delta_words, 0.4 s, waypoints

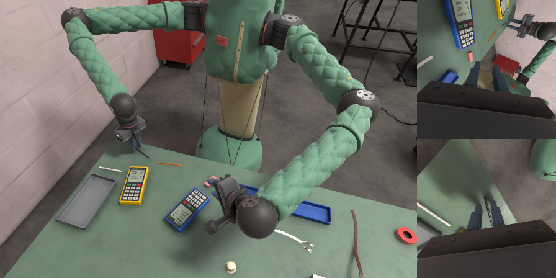R -294 739 670, 0 100 0, 62 0 78, 20. L 18 607 390, -41 57 71, -30 -82 48, 28. Camera 761, 0 72 69, 100 0 0

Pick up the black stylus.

R left 1 down 14 away 2 L right 0
